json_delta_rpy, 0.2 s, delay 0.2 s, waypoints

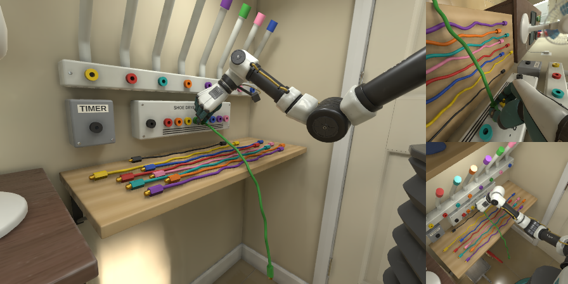R 647 -408 903, 59 -38 -71, 28 92 -26, 1, tips 19 37 123, 16 62 126, 7 45 63, -11 43 56, -22 42 51. Base. Camera 328 266 979, 37 -91 -20, -92 -38 3

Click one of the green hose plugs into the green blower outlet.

{"arm": {"position": {"x": 3.2, "y": -4.3, "z": 2.2}, "rotation": {"roll": 0.7, "pitch": 1.6, "yaw": 2.1}, "grip": 0.00, "thumb": {"thumb_x": -1.3, "thumb_y": 34.9, "thumb_z": -19.6}, "index": {"index_x": 7.7, "index_y": -39.7, "index_z": -23.1}, "middle": {"middle_x": -0.1, "middle_y": 0.0, "middle_z": -0.1}, "ring": {"ring_x": 0.7, "ring_y": 0.9, "ring_z": -0.7}, "little": {"little_x": 1.0, "little_y": 0.5, "little_z": -0.6}}, "base": {"forward": -0.1, "left": -0.2, "turn_left": 0.0}}
